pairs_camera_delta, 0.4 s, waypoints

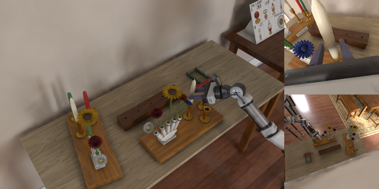R 254 -2 1373, -84 7 54, 36 -67 64, 40. Base. Camera 1202, -1 -70 -72

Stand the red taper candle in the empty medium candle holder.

position x=+135 y=-21 z=-77 rotation rx=+0.6 ry=+6.3 rz=-23.4 | base forward=+0 left=+0 turn_left=+0.0
